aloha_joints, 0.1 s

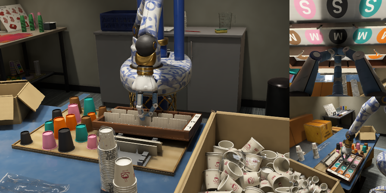R joints -31 33 -27 122 30 19 -64, 492 48 71, 21 -4 -98, 69 72 11, 1, tips 0 -7 146, 6 3 146, -9 6 147. Torso joints 501. Base. Camera 1575 227 546, -93 -15 -34, -14 99 -4
[-0.548, 0.573, -0.465, 2.125, 0.525, 0.335, -1.109, 0.00, 0.000, -0.007, 0.146, 0.006, 0.003, 0.146, -0.009, 0.006, 0.147, 0.501, 0.000, 0.000, 0.000]

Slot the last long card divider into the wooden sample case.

[-0.540, 0.579, -0.455, 2.125, 0.530, 0.328, -1.113, 0.00, 0.000, 0.002, 0.142, -0.004, -0.003, 0.139, 0.004, -0.002, 0.140, 0.501, 0.000, 0.000, 0.000]
